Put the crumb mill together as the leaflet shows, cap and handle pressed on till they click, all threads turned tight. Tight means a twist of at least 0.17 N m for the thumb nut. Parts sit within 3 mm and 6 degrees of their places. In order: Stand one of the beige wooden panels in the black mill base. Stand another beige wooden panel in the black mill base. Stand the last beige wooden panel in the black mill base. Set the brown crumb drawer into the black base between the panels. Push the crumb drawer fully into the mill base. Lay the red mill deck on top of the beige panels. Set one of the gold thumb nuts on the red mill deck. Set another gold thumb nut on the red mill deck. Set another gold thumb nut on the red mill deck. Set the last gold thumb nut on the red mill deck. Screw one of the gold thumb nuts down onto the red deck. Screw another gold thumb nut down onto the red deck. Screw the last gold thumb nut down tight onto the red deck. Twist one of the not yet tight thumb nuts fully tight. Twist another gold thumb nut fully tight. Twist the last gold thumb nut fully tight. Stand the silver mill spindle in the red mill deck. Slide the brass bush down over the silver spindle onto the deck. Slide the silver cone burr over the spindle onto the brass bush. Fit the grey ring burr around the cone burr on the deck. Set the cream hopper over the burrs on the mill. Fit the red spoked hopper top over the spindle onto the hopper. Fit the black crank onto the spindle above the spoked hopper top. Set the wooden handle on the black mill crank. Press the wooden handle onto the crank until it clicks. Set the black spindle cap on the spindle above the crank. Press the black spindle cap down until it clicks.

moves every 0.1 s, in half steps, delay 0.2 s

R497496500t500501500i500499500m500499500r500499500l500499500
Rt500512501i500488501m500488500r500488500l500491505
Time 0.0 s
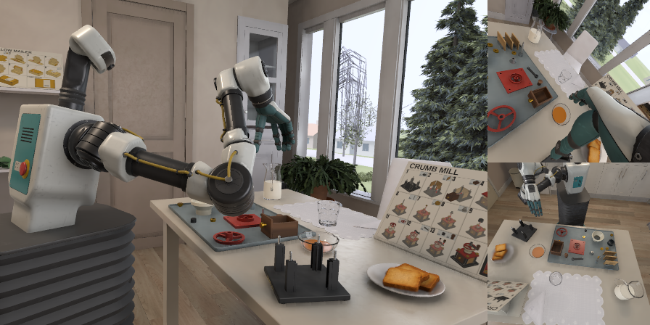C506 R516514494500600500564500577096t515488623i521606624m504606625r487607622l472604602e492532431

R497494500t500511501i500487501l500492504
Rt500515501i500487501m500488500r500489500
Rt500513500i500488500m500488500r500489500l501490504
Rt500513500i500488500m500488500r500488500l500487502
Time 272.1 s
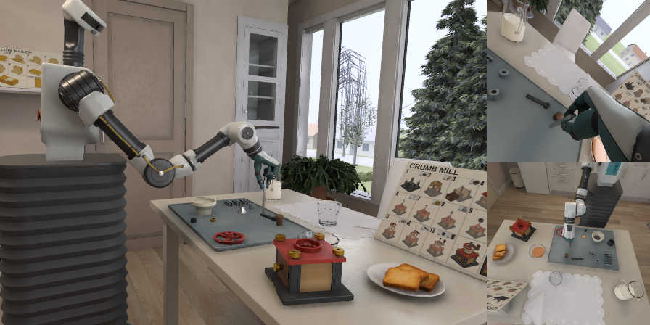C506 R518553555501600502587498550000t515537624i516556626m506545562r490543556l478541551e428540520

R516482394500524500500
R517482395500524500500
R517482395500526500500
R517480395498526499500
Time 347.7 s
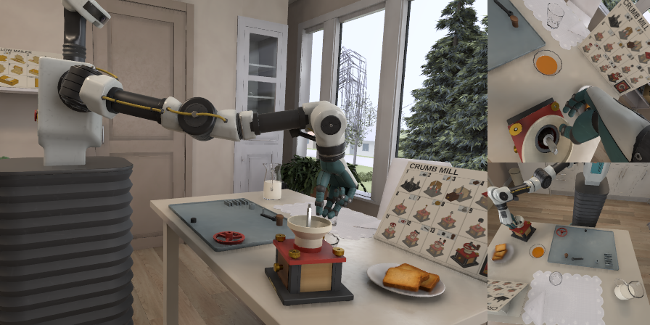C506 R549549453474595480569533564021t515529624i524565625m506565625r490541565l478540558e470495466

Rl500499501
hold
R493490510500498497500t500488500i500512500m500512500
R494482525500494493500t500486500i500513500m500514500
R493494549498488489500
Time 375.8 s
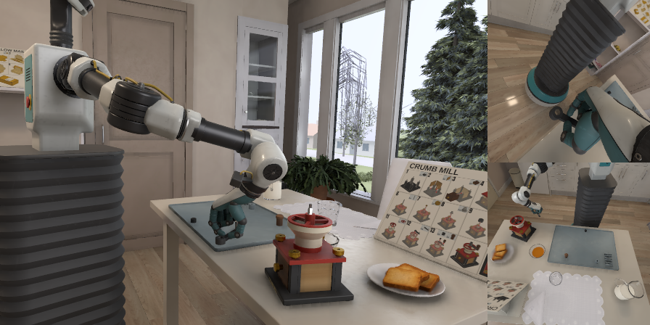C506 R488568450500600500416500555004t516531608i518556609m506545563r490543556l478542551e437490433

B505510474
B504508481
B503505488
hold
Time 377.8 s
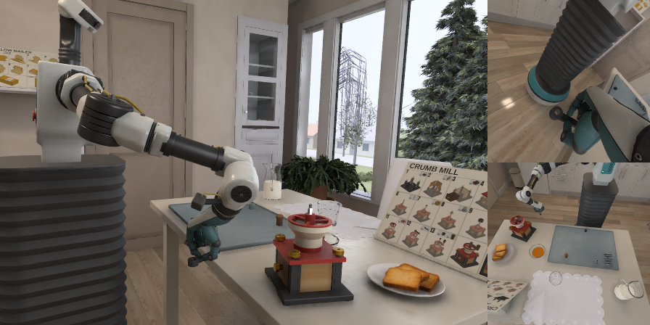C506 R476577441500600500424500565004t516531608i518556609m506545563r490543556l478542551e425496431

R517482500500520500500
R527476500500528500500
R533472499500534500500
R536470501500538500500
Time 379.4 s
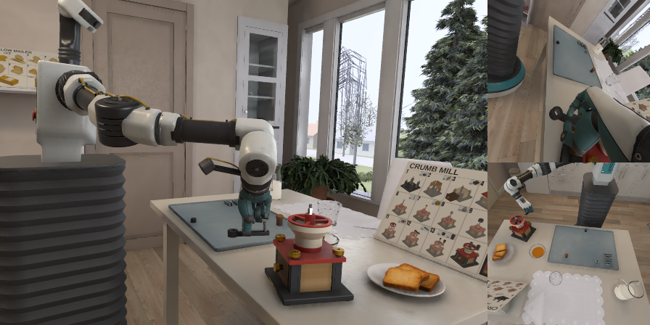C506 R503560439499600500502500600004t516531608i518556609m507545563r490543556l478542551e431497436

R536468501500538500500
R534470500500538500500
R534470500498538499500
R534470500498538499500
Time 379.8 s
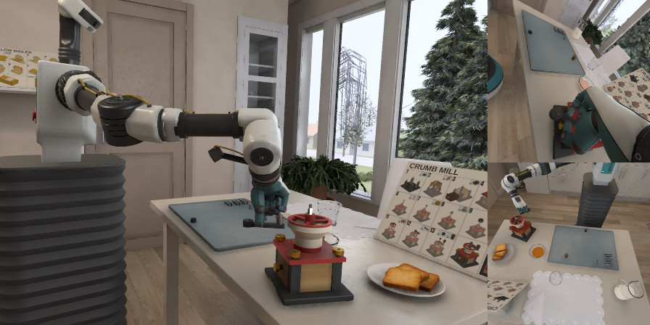C506 R512555439498600501529500596004t516531608i518556609m506545563r490543556l478542551e433496437

R533470501500538497500
R533470501501536498500
R534470500500536500500
R536468501500538500500
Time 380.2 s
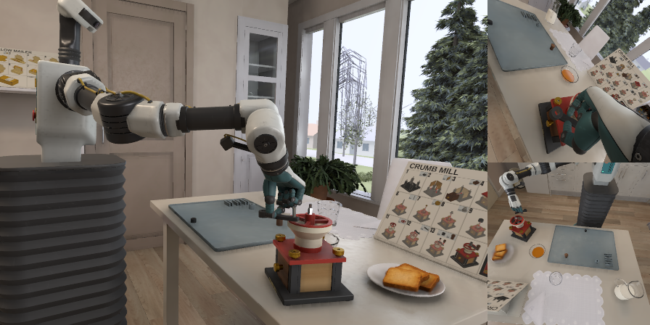C506 R519550438498600501552500586004t516531608i518556609m506545563r490543556l478542551e433494436

R536470501500538500500
R534470500500538500500
R536470501500538500500
R534470500498538499500
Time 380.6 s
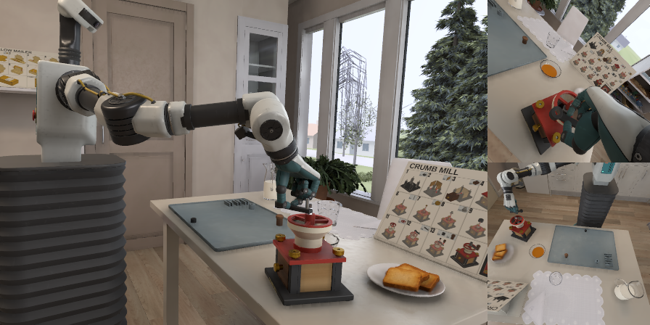C506 R528544438498600502575500566004t516531608i518556609m506545563r490543556l478542551e435496439

R533472501498536499500
R529478501498532499500
R524486500501528498500
R514508500500518500500
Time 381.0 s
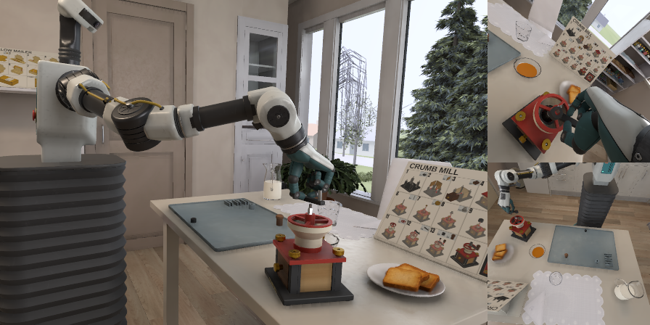C506 R537539437499600502590500543004t516531608i518556609m507545563r490543556l478542551e439499444

R503524502498508499500
R496520502
hold
hold
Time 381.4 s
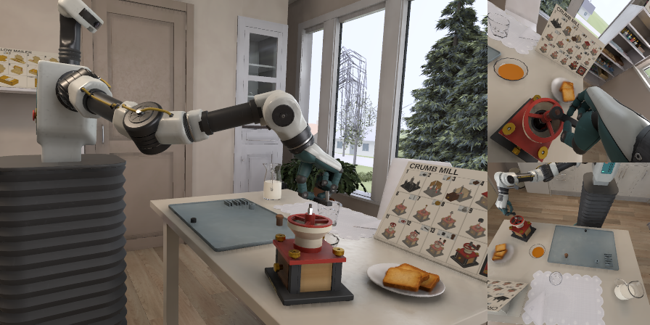C506 R541540438499600503595500530004t516531608i518556609m506545563r490543556l478542551e442501449

R493494503500500500500
hold
hold
hold
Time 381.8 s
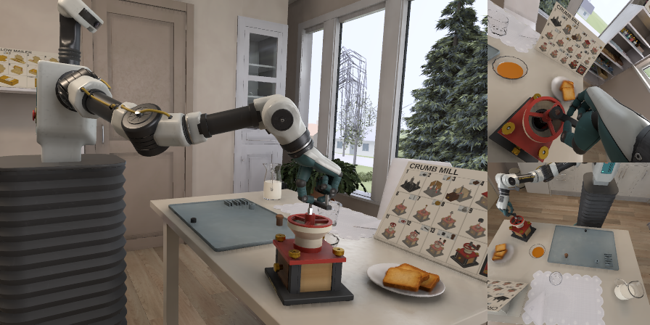C506 R541541437499600503595500530004t516531608i518556609m506545563r490543556l478542551e442502449

hold
R492496501
hold
R492494501
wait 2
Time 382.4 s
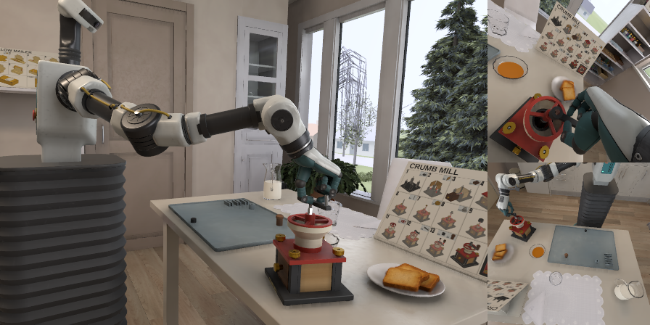C506 R541542437499600502595500530004t516531608i518556609m507545563r490543556l478542551e441502449

Rt499503497i503487490
R496496502502504501500
R497498500504512501500
R499498502506518499500
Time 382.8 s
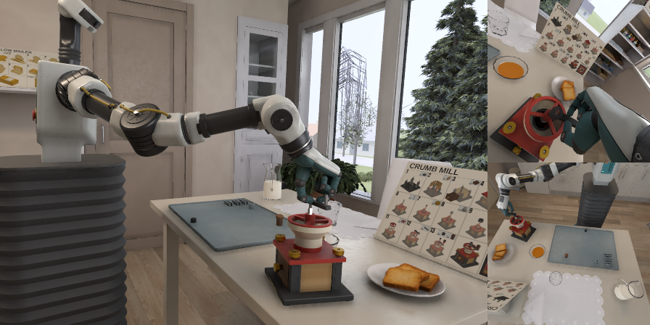C506 R541541437499600503595500530004t516531608i519556609m506545563r490543556l478542551e441502448

R499496502506518499500
R496496502503512500500
R496496502
R494496501500502500500
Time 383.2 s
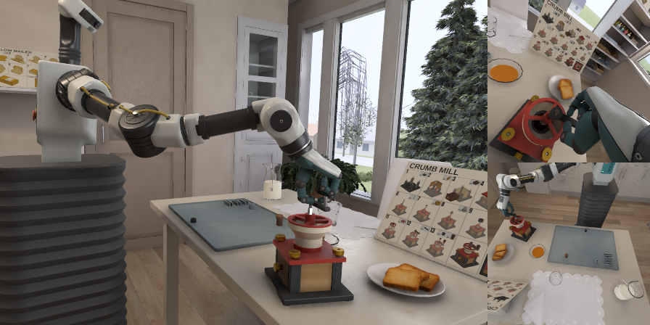C506 R542542437500600506598499520004t516531608i519555608m506545563r490543556l478542551e440502448

hold
hold
R496502502500502500500
R496512502
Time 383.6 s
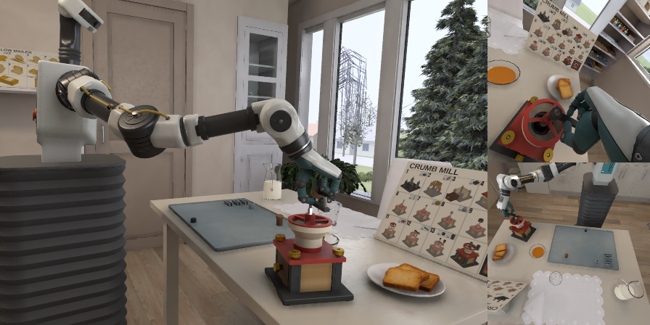C506 R542542437500600507599499517004t516531608i519555608m506545563r490543556l478542551e440503447

R495516504500502500500
R493514503
hold
R494498501
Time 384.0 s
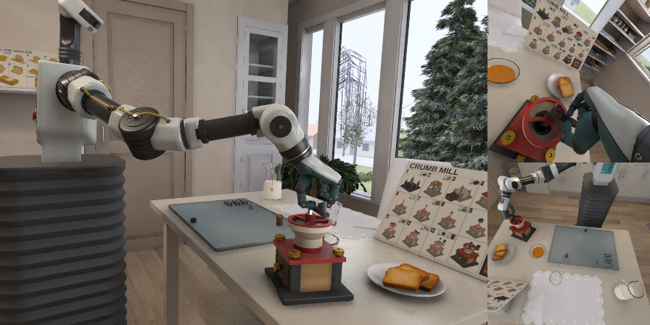C506 R542545437499600507599500516004t516531608i519555608m506545563r490543556l478542551e440504448

hold
hold
hold
hold
hold
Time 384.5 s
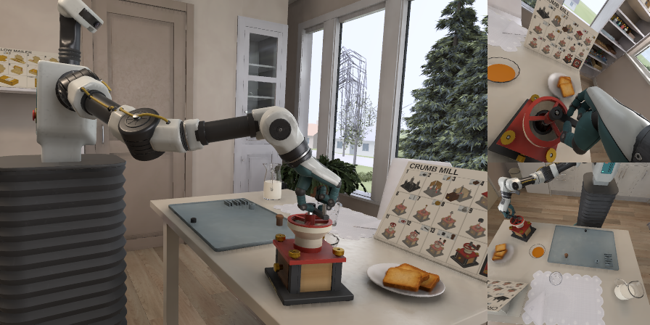C506 R542546437500600507599499516004t516531608i519555608m506545563r490543556l478542551e440504448

hold
R493500503500502500500
R493504503500504500500
R492508501500506500500
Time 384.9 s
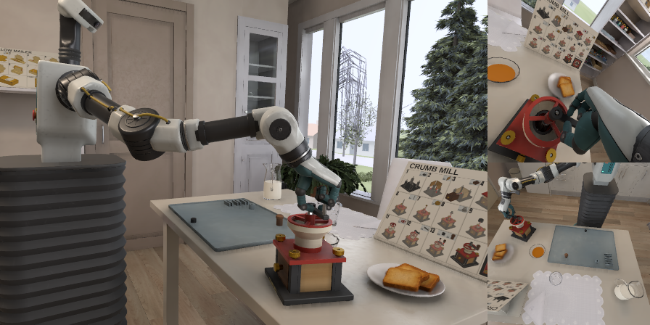C506 R542546437500600507599499516004t516531608i519555608m506545563r490543556l478542551e440504448

R493506500
R494502501
R496498502500502500500
hold
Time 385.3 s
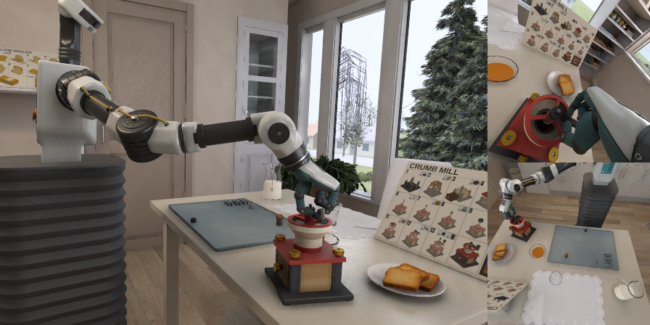C506 R541549437500600507599500513004t516531608i519555608m506545563r490543556l478542551e439505447

hold
hold
R494494501t500502499i501494496
Rt499500500i500499500
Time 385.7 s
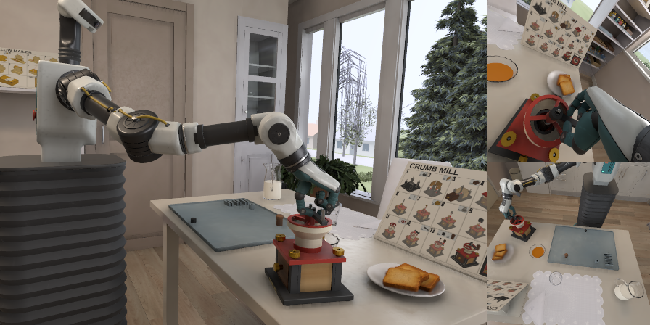C506 R542549437499600507599500512004t516531608i519555608m506545563r490543556l478542551e439506448

Rt500498500i500502500
R493490503t500495501i500504500
R493468503t499489499i498515499m500499503r500499502l500499501
R494444501t500491500m500499507r500496503l501498505
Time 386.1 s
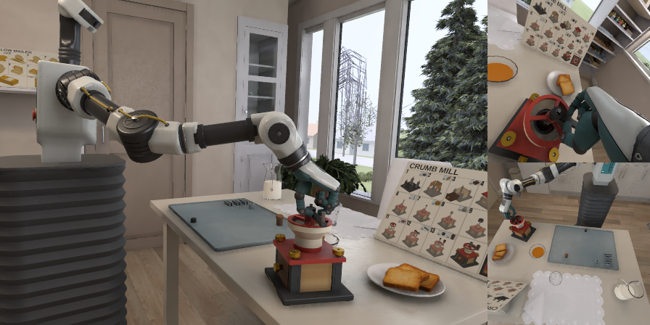C506 R542548437499600507599500512005t516530608i519556608m506545563r490543556l478542551e439506448

R496434502t500497499m500498507r500499505l500499503
R494442501t501502499m500499507r500499503l501499506
R494464501m500500505r500501505l501499504
R494484501
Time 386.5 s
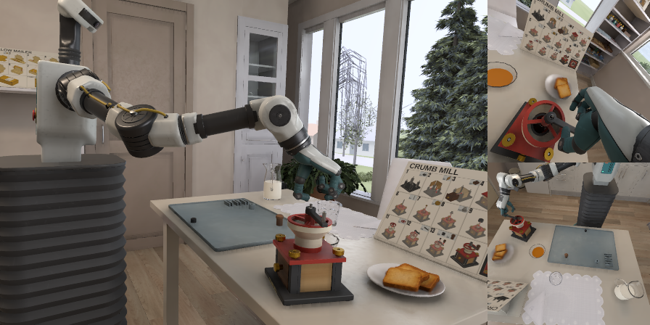C506 R541538438500600507599500512020t516521608i517570607m506543569r490541560l478540555e439502446

Rm500501502r500501503l500500502
Rr500500502l500500501
hold
hold
Rt500499501i500501502m500500501
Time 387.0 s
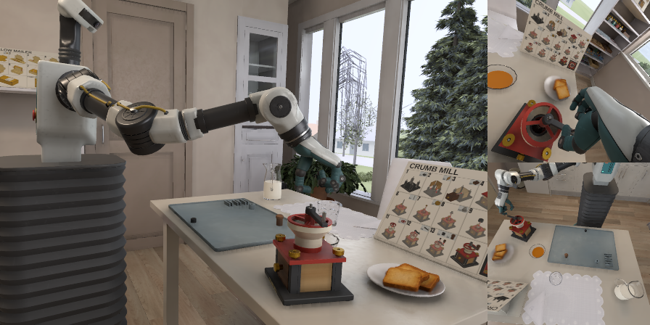C506 R541536437499600507599500512018t517524607i517571607m506544574r490541565l479539559e440501446

Rt501494509i500508511m499501512
Rt502482516i501521517m498513534r500500501
Rt499473516i504530514m499543548r500499501
Rt500471508i506525506m501558538
Rt499481501i506511501m502544518
Rt498491499i504504499m501525502
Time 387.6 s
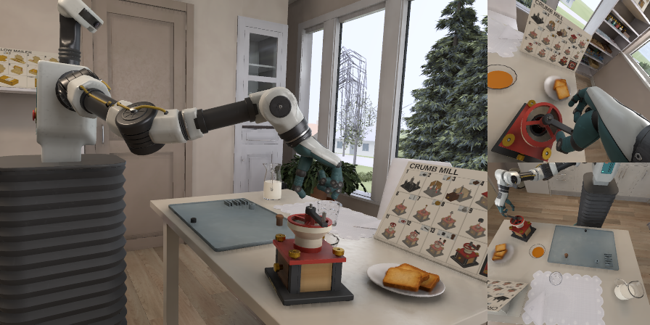C506 R541536437499600507599500512051t518507622i517592625m505555608r490541566l479539559e440501446

Rt498497499m500511499
hold
hold
R492504529t500511501i500489501m500488500
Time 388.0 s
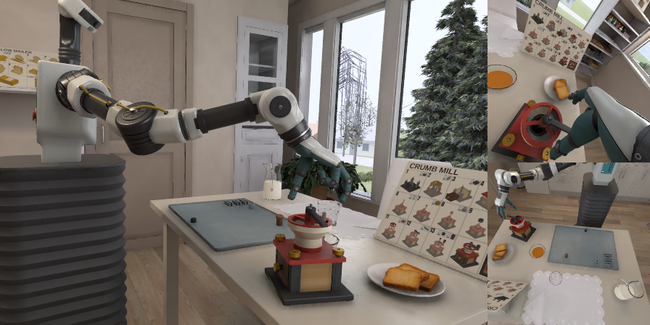C506 R541536437499600507599500512096t516488623i524605625m506603625r490540566l479539559e440501446

R491514558498500499500t500516501i500488501
R489522582t500515501i500487500m500488500
R488524597t500512500i500489500m500488500
R487528606498500499500t500506500i500488500m500488500
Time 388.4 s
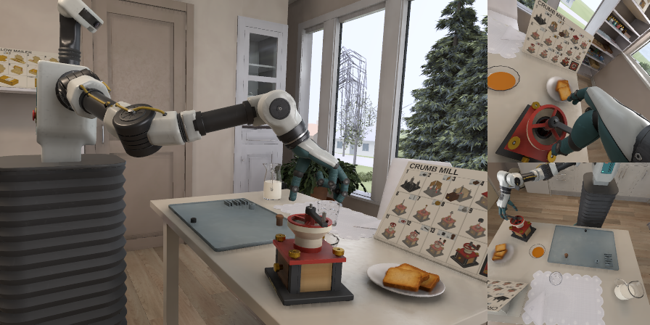C506 R541538443500600507599500512084t515497624i524596626m506597625r490540566l479539559e438503444

R489530607497502500500t500506500i500495500m500494500
R490530605t500504500i500496500m500495500
R490528608t500504500i500499500m500499500
R490528605498500499500t500508500i500496500m500496500r500500498l500500499
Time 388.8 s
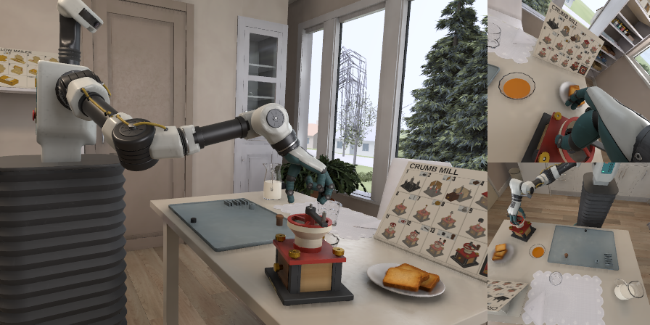C506 R539544464500600505599499511060t515509624i524583625m506584625r490540566l479539559e436512449

R490530605t500502500i500498500m500499500r499500500l501500500
R490528605t500508499i500495499m500495499r500500498l500500499
R490528605498502499500t500497500i500501500m501500500r500500501l500500501
R487530606497502500500m500501500
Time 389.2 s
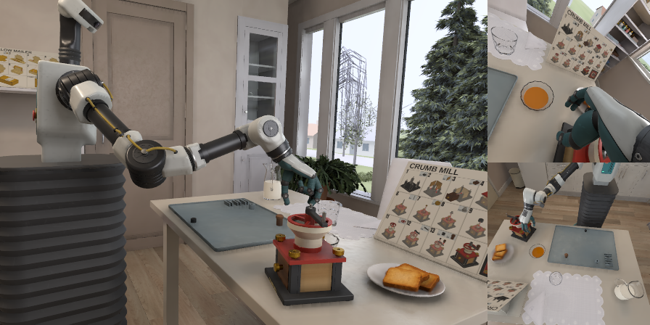C506 R538551486500600504599499511051t515515625i524581625m506581625r490540565l479539559e438525464

R489530607
R490528605m500501500
R490528605498500499500
R488528604
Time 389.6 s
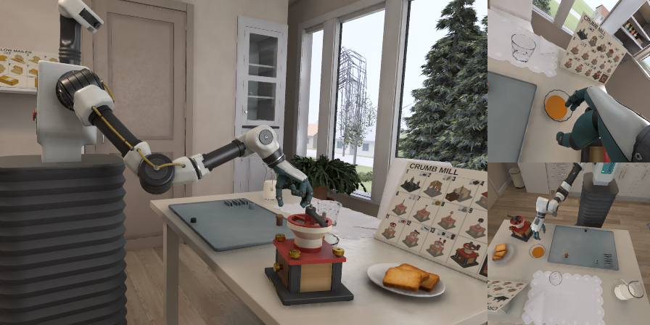C506 R536558508500600503600500510053t515513624i524582625m506581625r490540566l478539560e438535485

R488530604498500499500
R491530604498502499500
R490528605497502500500
R489528602
